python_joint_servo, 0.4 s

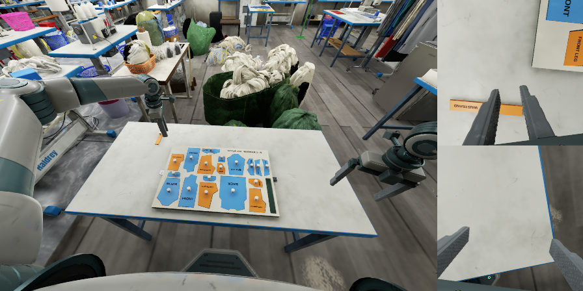R joints 85 86 -93 128 -96 83 63, 406 -468 111, 0 0 -100, -36 -93 0, 128. L joints 92 41 -107 80 94 -74 -38, 691 323 72, 0 -1 -100, -97 -24 1, 32. Torso joints 704. Base. Head 4 49. Camera 133 4 627, 66 4 -75, 7 -100 0
right.servo_j([1.479, 1.507, -1.625, 2.229, -1.672, 1.454, 1.100])
right.gripper.move(0.128)
left.servo_j([1.601, 0.723, -1.867, 1.397, 1.648, -1.299, -0.672])
left.gripper.move(0.032)
torso.move(0.704)
base.move(0.000, 0.000, 0.000)
head.move(0.067, 0.850)

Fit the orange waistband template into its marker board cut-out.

right.servo_j([1.480, 1.507, -1.624, 2.229, -1.671, 1.456, 1.100])
left.servo_j([1.562, 0.692, -1.848, 1.151, 1.681, -1.303, -0.886])
head.move(0.065, 0.850)
